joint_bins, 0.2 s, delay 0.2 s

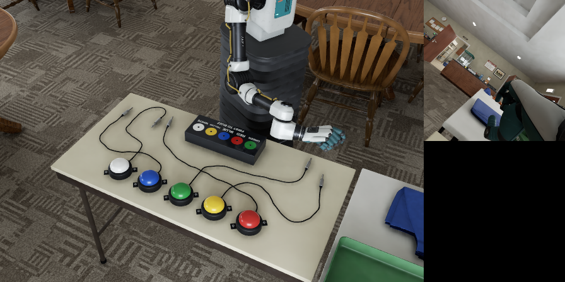R joints 17 12 88 82 -44 -67, 604 -130 161, 60 49 -64, 47 43 77, 18, tips 17 24 106, 17 70 108, 6 44 75, -10 40 66, -22 39 60. Torso joints 387. Base. Camera 1368 -1168 1315, -62 39 -68, 53 85 0

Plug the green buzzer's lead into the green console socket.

135 129 123 116 101 158 48 128 128 128 128 128 128 128 128 128 128 128 128 128 128 128 128 128 128 128
